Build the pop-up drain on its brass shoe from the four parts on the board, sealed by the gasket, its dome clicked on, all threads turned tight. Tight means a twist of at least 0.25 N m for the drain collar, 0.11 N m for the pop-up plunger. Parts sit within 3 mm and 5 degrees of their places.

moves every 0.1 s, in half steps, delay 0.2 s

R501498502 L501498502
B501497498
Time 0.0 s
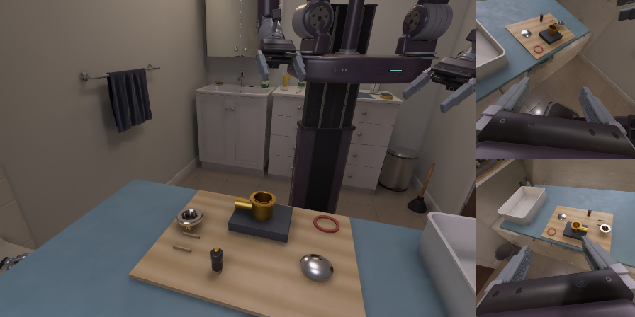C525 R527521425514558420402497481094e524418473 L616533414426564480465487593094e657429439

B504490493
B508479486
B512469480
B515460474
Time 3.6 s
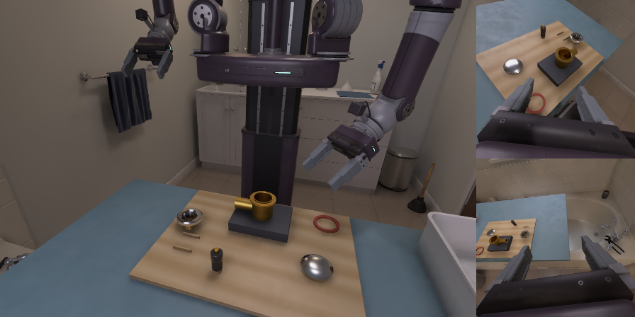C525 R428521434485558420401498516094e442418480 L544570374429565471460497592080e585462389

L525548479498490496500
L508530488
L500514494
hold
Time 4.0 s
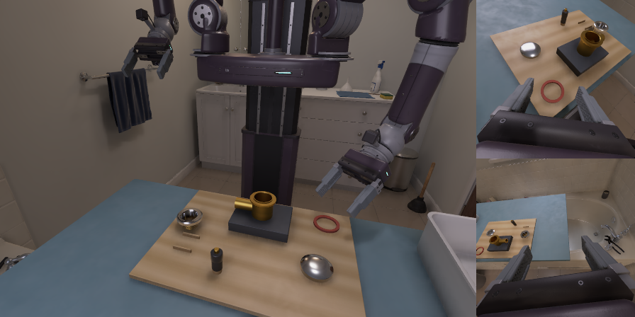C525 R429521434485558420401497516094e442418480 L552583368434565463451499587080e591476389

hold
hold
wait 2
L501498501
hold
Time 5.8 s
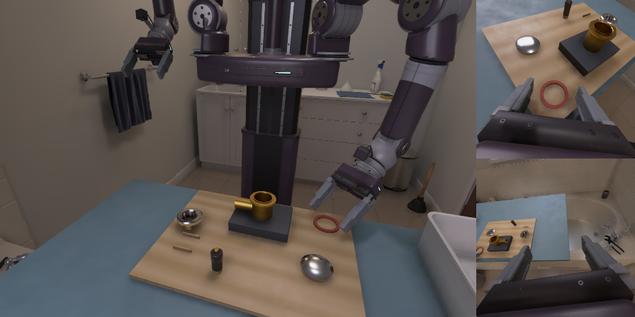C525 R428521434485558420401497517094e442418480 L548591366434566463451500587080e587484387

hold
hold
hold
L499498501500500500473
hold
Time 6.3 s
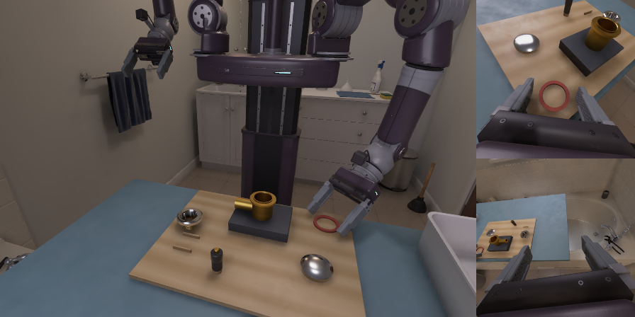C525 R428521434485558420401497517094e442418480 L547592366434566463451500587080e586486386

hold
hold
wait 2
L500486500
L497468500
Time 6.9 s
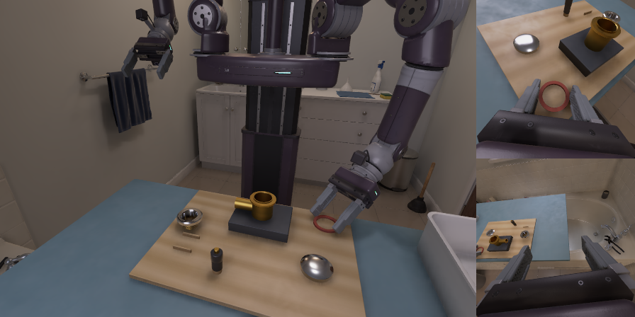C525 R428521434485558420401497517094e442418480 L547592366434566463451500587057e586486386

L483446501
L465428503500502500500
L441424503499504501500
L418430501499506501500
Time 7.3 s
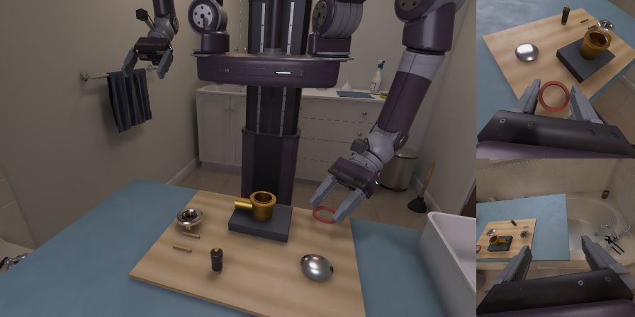C525 R429521434485558420401497517094e442418480 L543582366435566463451500587057e582474386

L404446502
L398462502500504503500
L401478502500504503500
L412492501499504501500e421496515
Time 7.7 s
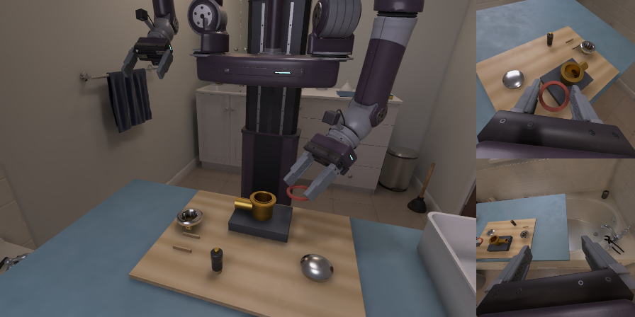C525 R428521434485558420401497517094e442418480 L524570366434566465453500589057e563463387

Re503500500 L438500500e446506524
Re499500501 L462504503e471510523
Re496500502 L485502502e488506513
hold
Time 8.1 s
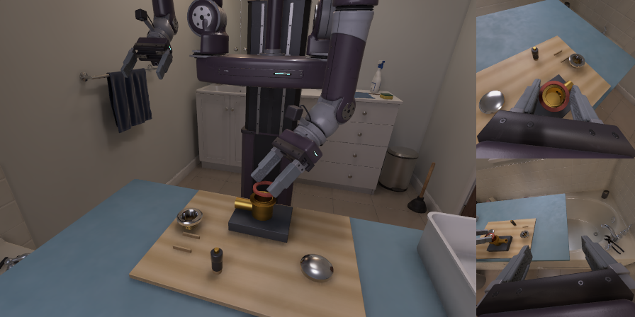C525 R428521434485558420401498517094e442418480 L509570366433566466455500589057e550463391

L500500500
hold
hold
L504502501
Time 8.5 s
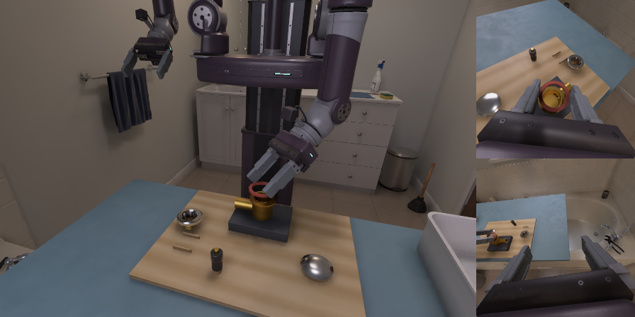C525 R428521434485558420401498517094e442418480 L509570366433566466455500589057e550463392

L507506501
L506508500
L503510500
L501510501
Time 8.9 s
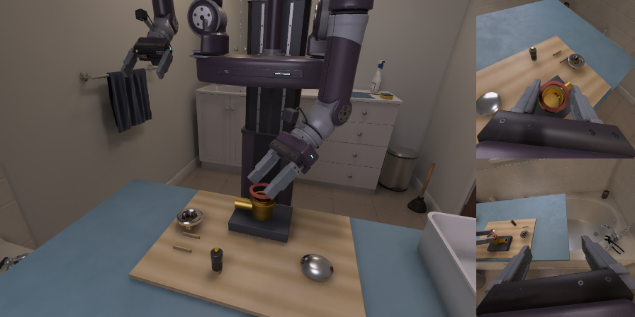C525 R428521434485558420401498517094e442418480 L510571366433566466455500589057e550465391

L501508501
L501510501
L501510501
L501508501
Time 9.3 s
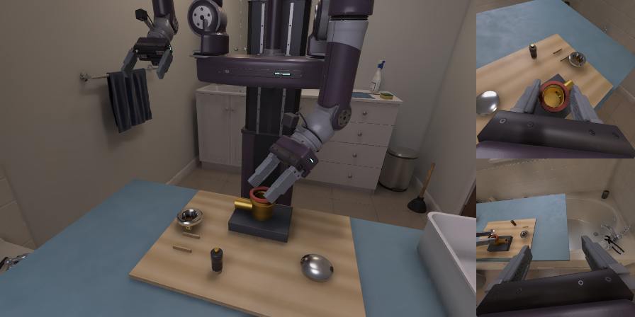C525 R428521434485558420401498517094e442418480 L510574366433566466455500589057e550467391

L501506501
hold
hold
L501498501
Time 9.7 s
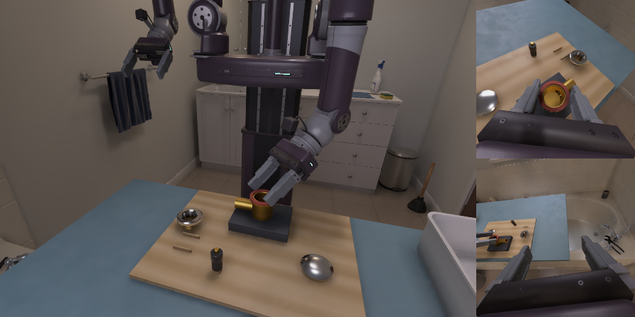C525 R428521434485558420401498517094e442418480 L510575366433566466455500589057e550468390

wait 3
L501500501500500500518
hold
L500498500
hold
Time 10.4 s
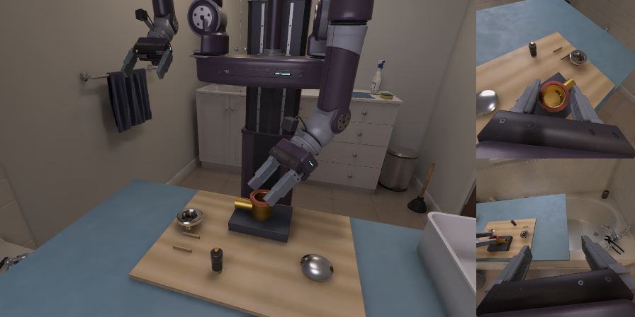C525 R428521434485558420401498517094e442418480 L510575366433566466455500589075e550468390

L503494503
L507486504
L510482504
Le509492517
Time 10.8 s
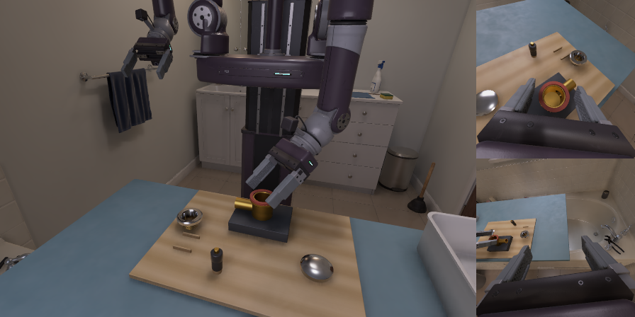C525 R428521434485558420401498517094e442418480 L510574367433566466455500589075e550467391

Re506500500 Le508502529
L501498501
L493488502504502496504
L475472504512504481500e472450534
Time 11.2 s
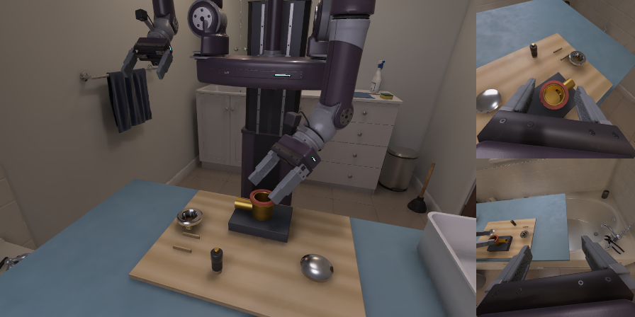C525 R428521434485558420401497517094e443418479 L511573367433566466455500589075e552466395

L452466505517506467500e448432542
L428480505519508458500
L419498502518508460500
L433506499514506467500
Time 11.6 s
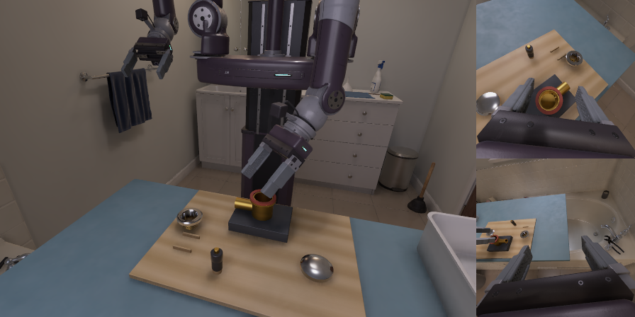C525 R429521434485558420401497516094e441418480 L504568367445579475458500591079e541455400

L449508497513504474500
L456510498510504477500
L462508497508504480500
L472504498505502486500
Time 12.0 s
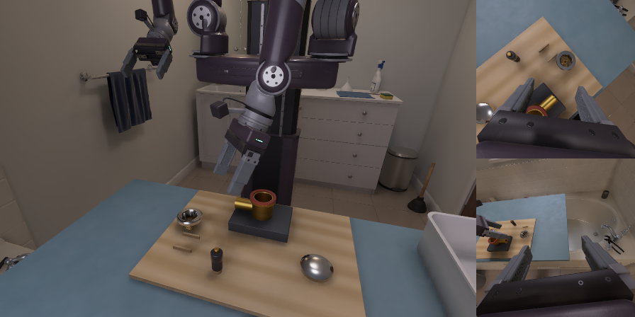C525 R428521434485558420401498517094e441418480 L491569367463592485462500592079e528452397

L476504497505502488500
L477504495504502490500
L477506498504502493500
L477504498504502490500
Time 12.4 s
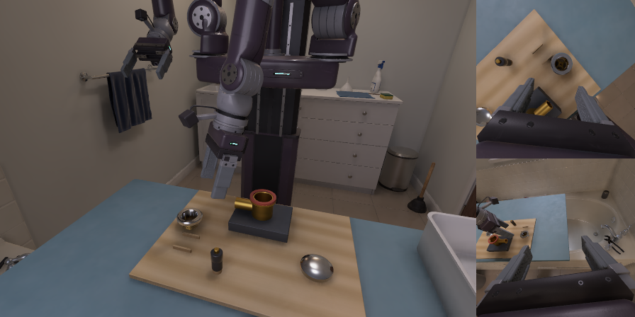C525 R428521434485558420401498517094e441418480 L483572367477597492464500593079e513452391

L480506498504502487500
L481506497502502489500
L474518498505502483500
L463532499510504474500
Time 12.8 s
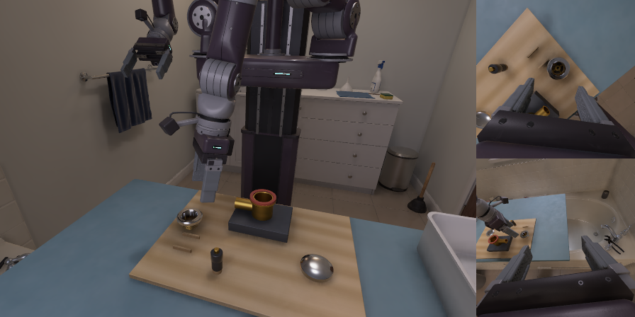C525 R428521434485558420401498517094e441418480 L478574367485599495466500594079e509456392

L470536497507502477500
L486528498
L497516500
L501504501
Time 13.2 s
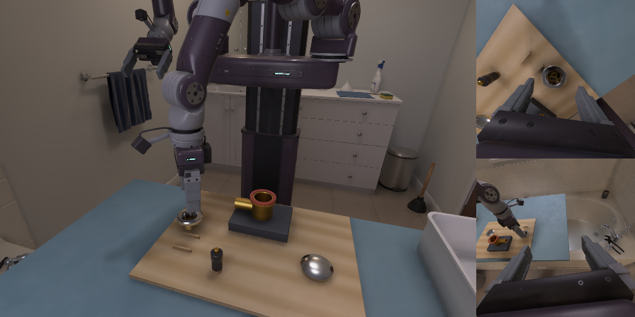C525 R428521434485558420401498517094e441418480 L471580366501600500468500595079e503469394

hold
hold
L501510499
L504520496
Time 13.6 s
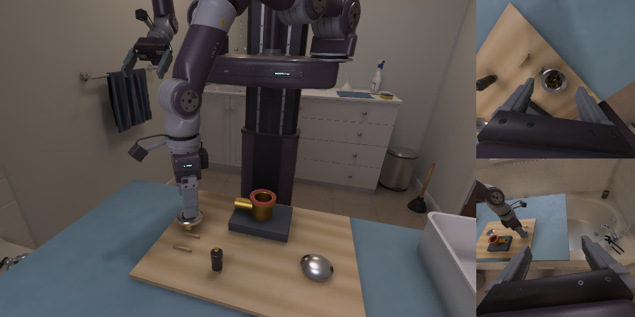C525 R428521434485558420401497517094e441418480 L471582366500600500468500595079e503469394

L506526497
L503526497
L503522500
L503514500
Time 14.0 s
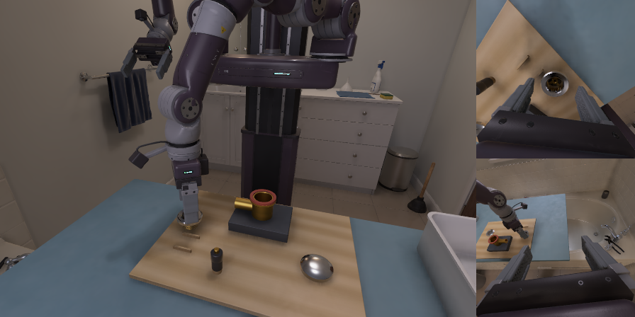C525 R428521434485558420401498517094e441418480 L472587365500600500468500595079e503475393

L503508500
L501500501
L503498503
hold
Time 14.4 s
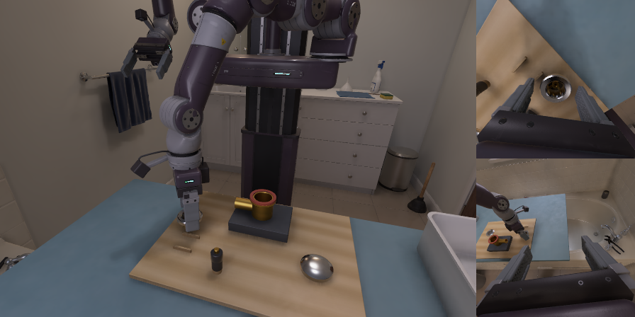C525 R428521434485558420401498517094e441418480 L472590365500600500468500595079e503477392

hold
L501498501500500500472
hold
hold
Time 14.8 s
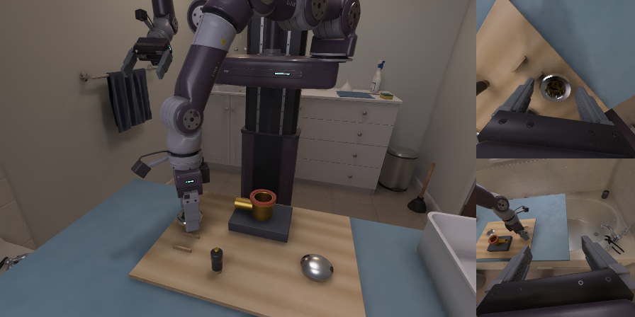C525 R428521434485558420401498517094e441418480 L472590365500600500468500595071e503477393

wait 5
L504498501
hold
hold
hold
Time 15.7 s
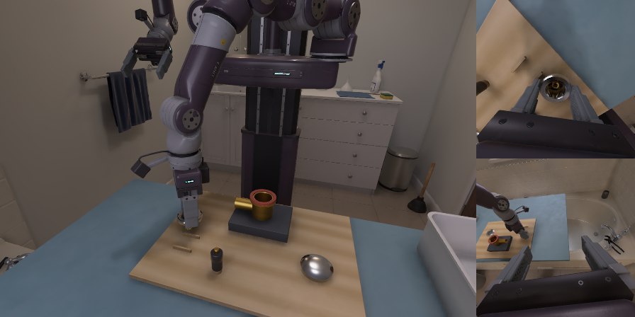C525 R428521434485558420401498517094e441418480 L472590365500600500468500595057e503477392

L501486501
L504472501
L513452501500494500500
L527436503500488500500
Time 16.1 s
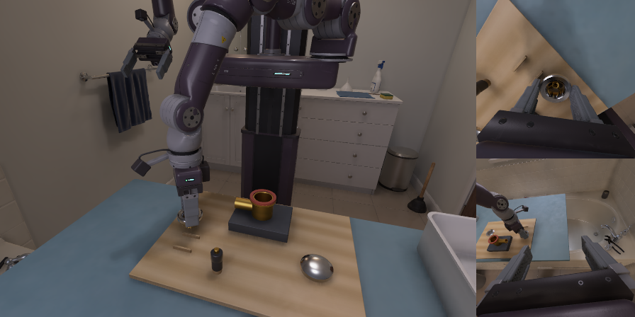C525 R428521434485558420401498517094e441418480 L472588365500600500468500595057e503476393

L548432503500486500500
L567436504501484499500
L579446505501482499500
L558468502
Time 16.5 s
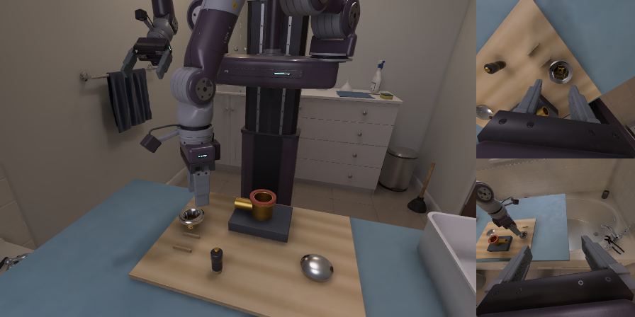C525 R428521434485558420401498516094e441418480 L481574365499600500458500591051e508458392

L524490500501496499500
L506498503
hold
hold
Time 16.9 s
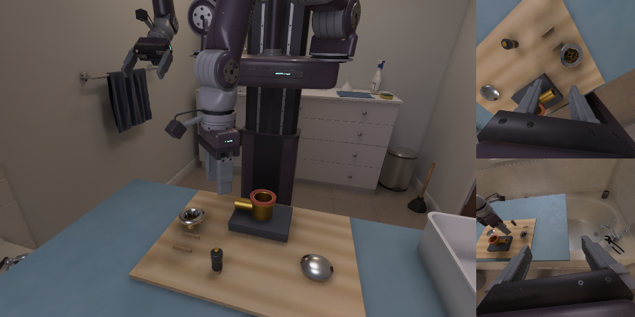C525 R428521434485558420401498517094e441418480 L488570365500600500453500588051e512452391

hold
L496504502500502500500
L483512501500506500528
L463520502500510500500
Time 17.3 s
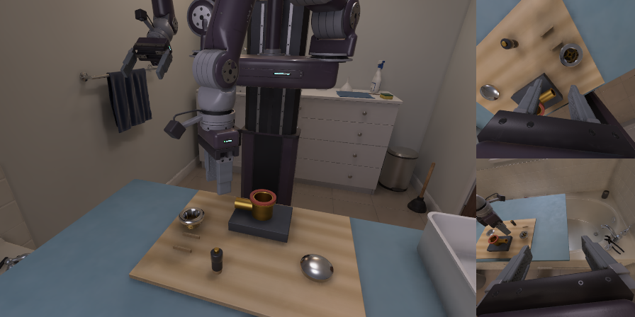C525 R428521434485558420401498517094e441418480 L488570366500600500454500589051e512453391

L446528502499514501500
L446536502499514501500
L453538504499514501500
L470532503499510501500
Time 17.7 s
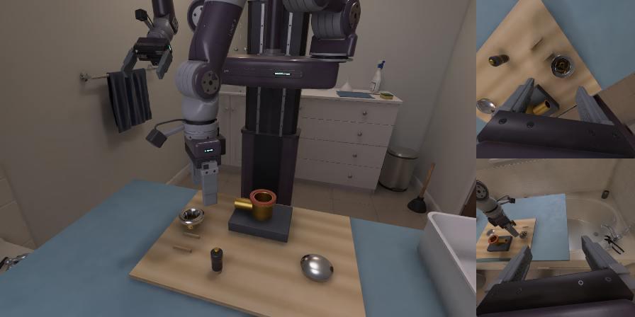C525 R428521434485558420401498517094e441418480 L477576366500600500462500593079e506462393

L489522501
L497510500500502503500
L501502501
hold
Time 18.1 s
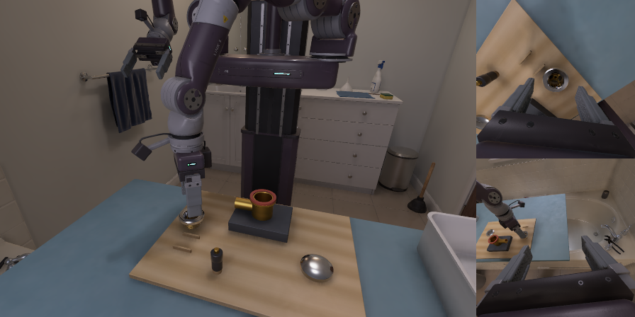C525 R428521434485558420401498517094e441418480 L473582366500600500467500594079e504468393

L503498500500500500500
hold
hold
L501510501
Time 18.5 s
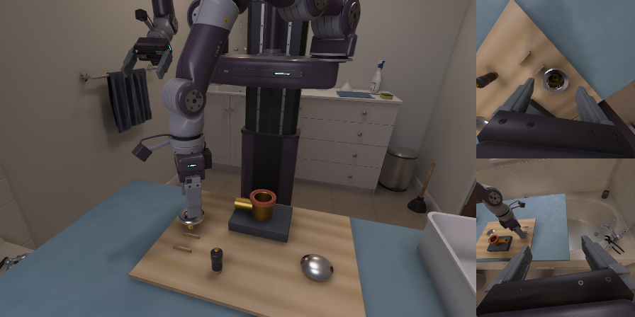C525 R428521434485558420401498517094e441418480 L473582366500600500467500594079e504468393

L501520501
L503528500
L501528499
L501522501
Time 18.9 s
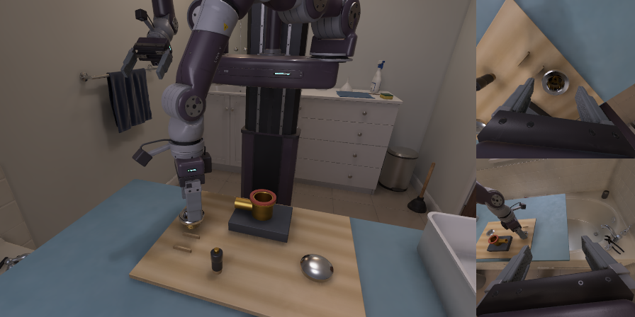C525 R428521434485558420401498517094e441418480 L473585365500600500467500594079e504471393

L501514501
hold
hold
L501498501500500500472
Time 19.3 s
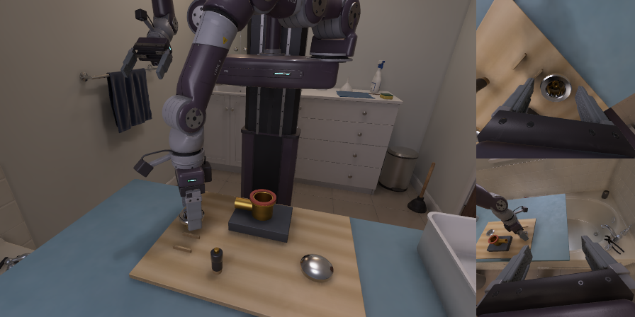C525 R428521434485558420401498517094e441418480 L473590365500600500467500594079e503476392

hold
hold
hold
hold
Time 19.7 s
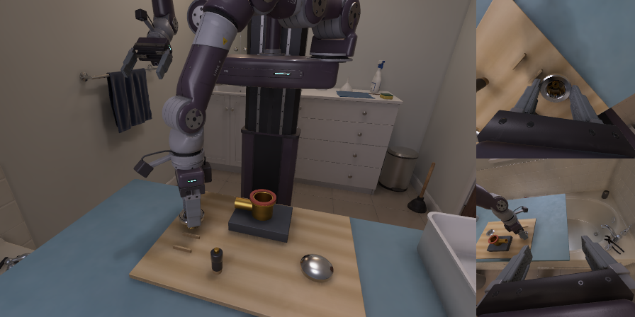C525 R428521434485558420401498517094e441418480 L473590365500600500467500594057e503476392

L503498500
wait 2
L501488501
L504474501499498501500
L513452501500494500500
L526436502500490500500
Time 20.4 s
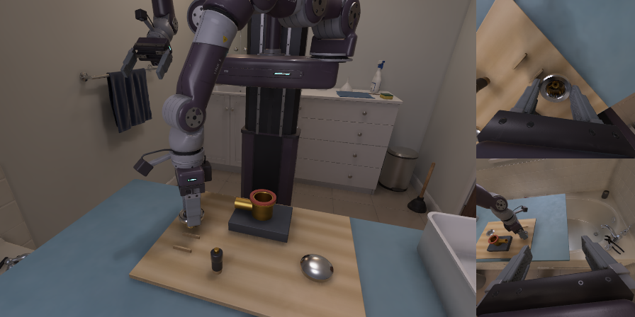C525 R428521433485558420401498517094e441418480 L473587365499600500466500594057e503473393

L545430504500486500500
L564434504501484499500
L581442503501484499500
L589454503501484499500
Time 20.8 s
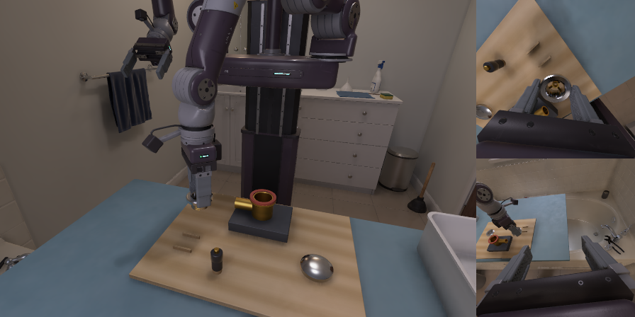C525 R428521434485558420401498516094e441418480 L481574366499600500457500591057e509457392

L595466503501482499500
L595478503501484499500
L585490505500486497500
L572498504500488497500
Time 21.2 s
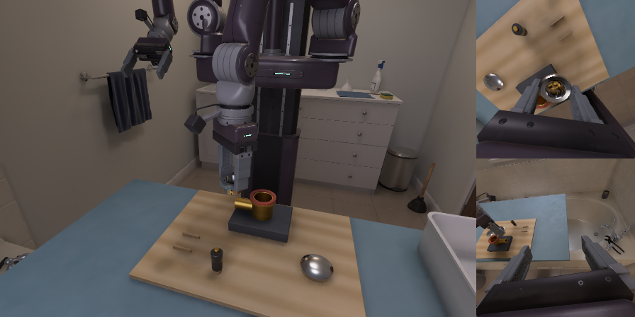C525 R428521434485558420401498516094e441418480 L501566366499600500447499585057e519446389

L553504505
L533506503500498500500
L516502501
hold
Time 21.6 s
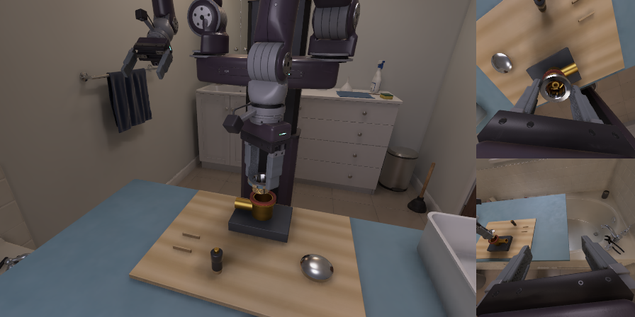C525 R428521434485558420401498516094e441418480 L512567367500600500442500582057e525444387

L503498503
hold
hold
L502502504
L503506506
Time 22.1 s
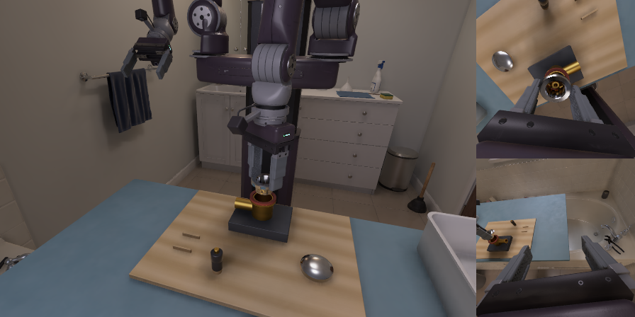C525 R428521434485558420401498517094e441418480 L513567367500600500442500582057e525444387

L502506504
L502508504
L500508503
L501508501
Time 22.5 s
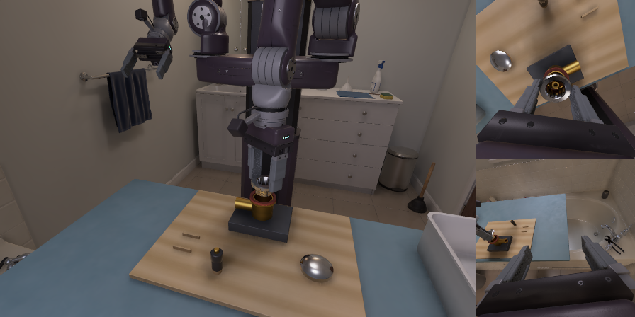C525 R428521434485558420401498517094e441418480 L513569367500600500442500582057e525445386

L503508500
L503508500
L501508501
L503510503
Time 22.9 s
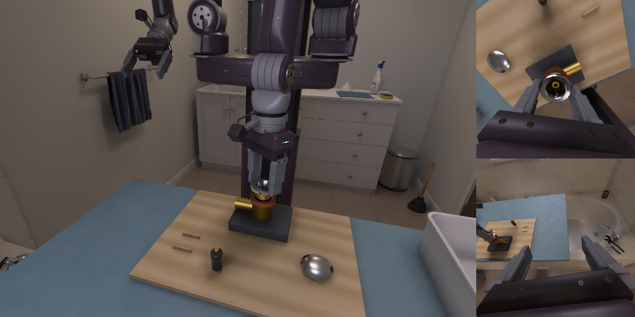C525 R428521434485558420401498517094e441418480 L513571367500600500442500582057e524447385

L503510503
L501508501
L501508501
L501508501
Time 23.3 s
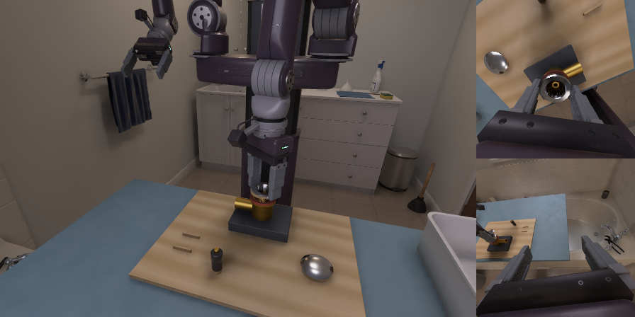C525 R428521434485558420401498517094e441418480 L513574367500600500442500582057e524450384

L503506503
L503502503
L503498503
hold
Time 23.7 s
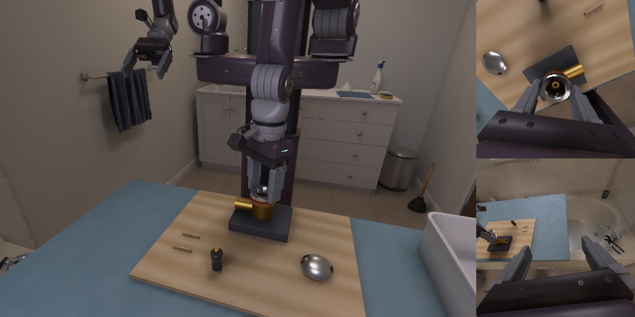C525 R428521434485558420401498517094e441418480 L513575367500600500442500582057e523451384

hold
hold
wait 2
L503498503500544500500
L503498503500590500500
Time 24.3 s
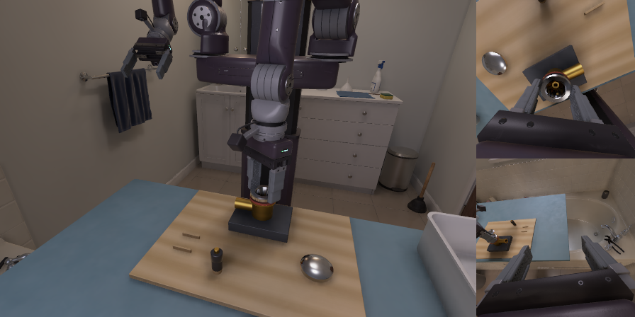C525 R428521434485558420401498517094e441418480 L513575367500600500442500582057e523451384

L503498503499606499500
L503498503499604499500
L503498503500604500500
L503498503500606500500
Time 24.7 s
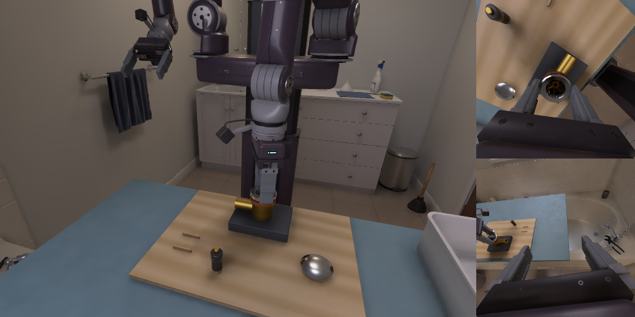C525 R428521433485558420401498517094e441418480 L513575367500600500511500599057e523451384

L503498503500606500500
L503498503499606499500
L503498503499606499500
L503498503500606500500
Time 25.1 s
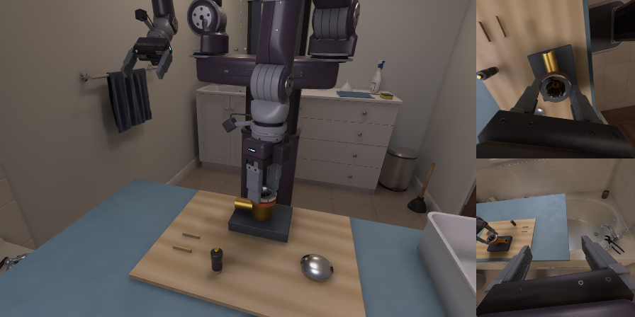C525 R428521434485558420401498517094e441418480 L513575367500600500580500561057e523451384

L503498503500606500500
L503498503500606500500
L503498503500606500500
L503498503500606500500
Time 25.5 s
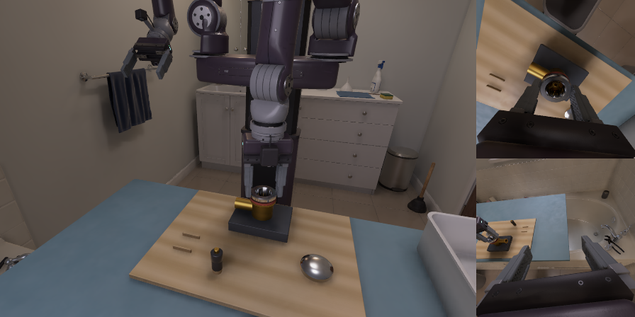C525 R428521433485558420401498517094e441418480 L512575367500600500599500484057e524451384

L503498503499606499500
L503498503499606499500
L503498503499606499500
L503498503499606499500
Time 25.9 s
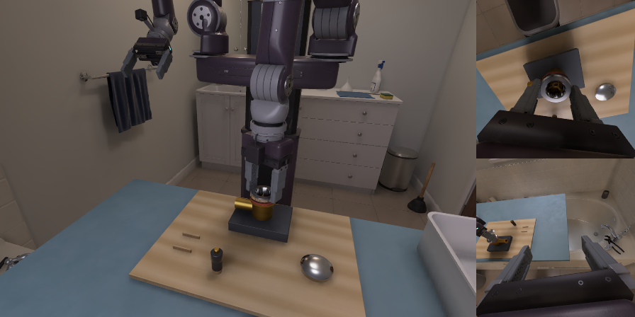C525 R428521433485558420401498517094e441418480 L512575367500600500557500418057e524451384

L503498503499604499500
L503498503499604499500
L503498503499606499500
L503498503499606499500
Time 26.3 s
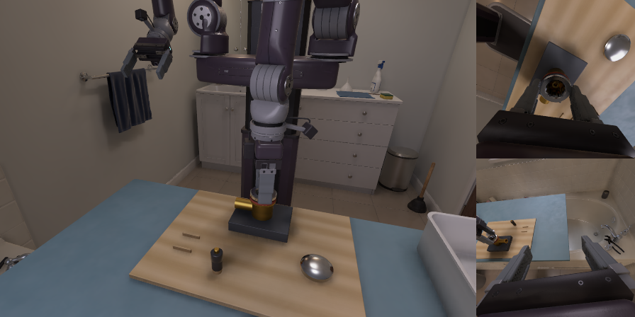C525 R428521433485558420401498517094e441418480 L512575367500600500481500402057e524451384

L503498503497606500500
L503498503499606501500
L503498503500606500500
L504498501500606500500
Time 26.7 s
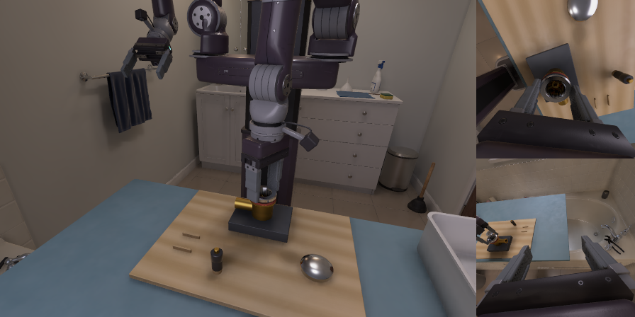C525 R428521433485558420401498517094e441418480 L512575367500600500416500446057e524451385

L503498503500606500500
L503498503500598500500
L503498503500560500500
L503498503500522500500
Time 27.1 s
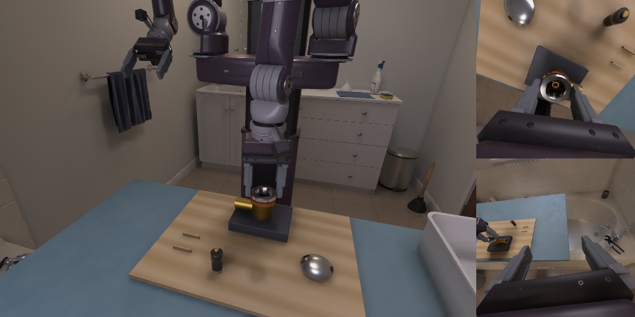C525 R428521434485558420401498517094e441418480 L513575367500600500401500513057e524451385

hold
hold
L503498503500498500511
L503498503500488500500
